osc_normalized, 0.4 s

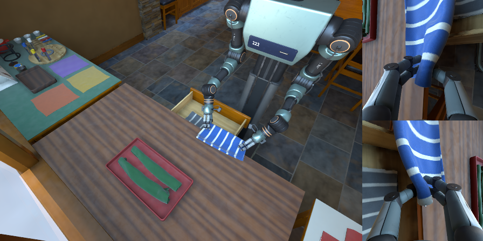R 393 -115 812, 52 43 -74, 82 0 57, 0, tips 0 -6 143, 12 8 146, -12 8 145. L 396 113 812, 53 -41 -74, -82 0 -58, 0, tips 0 6 143, 12 -8 146, -12 -7 145. Base. Camera 1022 160 1724, -49 -38 -78, -62 79 0

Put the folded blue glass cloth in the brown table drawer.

[-0.055, 0.001, 0.070, 0.012, -0.012, 0.001, 1.00, 0.000, 0.000, 0.000, 0.000, 0.000, 0.000, 0.000, 0.000, 0.000, -0.035, 0.005, 0.069, -0.013, 0.000, -0.014, 1.00, 0.000, 0.000, 0.000, 0.000, 0.000, 0.000, 0.000, 0.000, 0.000, 0.000, 0.000, 0.000]
